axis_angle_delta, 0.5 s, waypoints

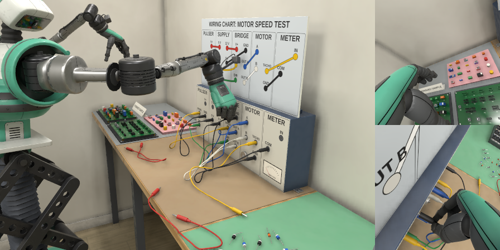R 561 -488 178, 32 26 -91, -26 -90 -35, 0, tips 13 41 124, 16 56 126, 6 44 65, -10 41 57, -21 40 52. L 508 113 355, 1 0 -100, -100 0 -1, 96, tips 15 12 123, 21 -106 124, 4 -106 125, -13 -107 122, -28 -104 102. Base. Camera -318 -1164 510, 67 67 -31, 70 -71 -1

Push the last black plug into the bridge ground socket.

right position: 0.9 0.0 0.1; rotation: -0.28 -0.84 0.46 1.0; thumb: 0.5 2.1 -1.0; index: 0.5 -2.6 -1.2; middle: 0.0 0.1 -0.1; ring: 0.0 0.2 -0.2; little: 0.0 0.0 0.0
left position: 0.4 -0.1 -0.2; rotation: 0.12 0.99 0.00 0.2
base: 0.0 0.0 0.0
